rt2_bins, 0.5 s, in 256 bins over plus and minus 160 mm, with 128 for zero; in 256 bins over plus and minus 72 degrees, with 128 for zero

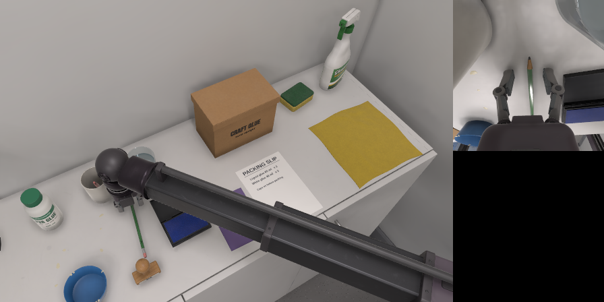R 833 588 10, 1 1 -100, -15 -99 -1, 40. Camera 327 592 883, 50 -29 -82, -50 -87 0

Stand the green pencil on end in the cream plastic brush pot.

0 128 128 128 128 128 128 255
